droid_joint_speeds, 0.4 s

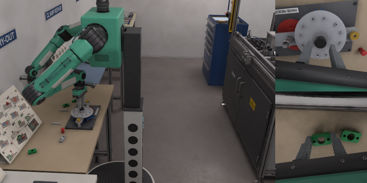R joints 70 26 -115 68 -100 48 -142, 644 -205 31, 9 2 -100, 21 -98 0, 43. L joints 50 23 -112 128 38 -87 -81, 217 46 117, -1 0 -100, 26 97 0, 39. Torso joints 905. Base. Camera -230 1693 1009, 4 -90 -43, -100 -5 1

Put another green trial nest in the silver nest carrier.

[0.15, 0.12, -0.09, 0.62, -0.34, 0.17, 1.13, 0.70, 0.12, 0.48, 0.08, 0.16, 0.06, 0.16, -0.01, 0.64, 0.002, 0.000, 0.000, 0.000]
